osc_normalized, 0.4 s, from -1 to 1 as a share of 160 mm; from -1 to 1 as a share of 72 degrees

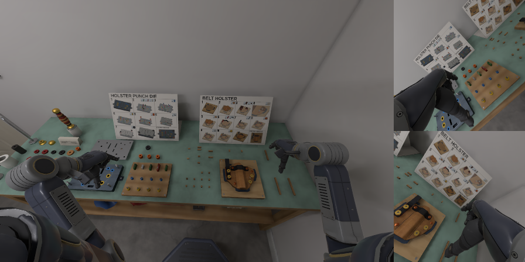R 470 -328 215, 0 1 -100, 100 6 0, 71, tips 15 -12 123, 15 105 124, 7 43 74, -10 40 66, -21 39 60. L 366 360 234, -1 1 -100, -98 18 1, 71, tips 15 12 123, 15 -105 124, 6 -43 74, -10 -40 66, -22 -39 60. Base. Head 3 48. Camera 119 -11 769, 66 4 -75, 5 -100 -1

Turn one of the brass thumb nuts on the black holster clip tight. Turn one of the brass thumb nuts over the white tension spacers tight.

[-0.023, 0.052, 0.027, -0.006, -0.003, 0.000, -0.49, 0.000, 0.000, 0.000, 0.000, 0.000, 0.000, 0.000, 0.000, 0.000, 0.000, 0.000, 0.000, 0.000, 0.000, 0.000, -0.023, 0.054, -0.011, -0.006, -0.003, 0.000, -0.48, 0.000, 0.000, 0.000, 0.000, 0.000, 0.000, 0.000, 0.000, 0.000, 0.000, 0.000, 0.000, 0.000, 0.000, 0.000, -0.010, 0.019, 0.001, 0.000, 0.000]
